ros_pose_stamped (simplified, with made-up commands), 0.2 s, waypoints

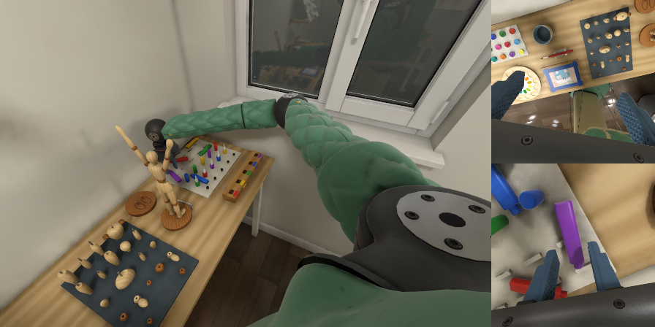R 853 -171 846, 0 0 -100, -18 98 0, 35. L 563 310 1410, 0 0 -100, 0 -100 0, 110. Base. Head -37 43. Camera 130 -47 1510, 58 -43 -69, -60 -80 1
right_pose: {position: {x: 0.8532, y: -0.1712, z: 0.8463}, orientation: {x: 0.089, y: -0.996, z: 0.002, w: 0.001}}
right_gripper: {position: 0.0354}
left_pose: {position: {x: 0.5627, y: 0.3104, z: 1.4103}, orientation: {x: 1.000, y: 0.000, z: -0.001, w: 0.000}}
left_gripper: {position: 0.1100}
base: {forward: 0.0000, left: 0.0000, turn_left: 0.000}
head: {pan: -0.640, tilt: 0.759}

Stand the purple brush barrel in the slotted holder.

right_pose: {position: {x: 0.8535, y: -0.1712, z: 0.8390}, orientation: {x: 0.090, y: -0.996, z: 0.001, w: 0.002}}
left_pose: {position: {x: 0.5628, y: 0.3097, z: 1.4105}, orientation: {x: 1.000, y: 0.000, z: -0.001, w: 0.000}}
base: {forward: -0.0003, left: 0.0000, turn_left: 0.000}
head: {pan: -0.634, tilt: 0.756}
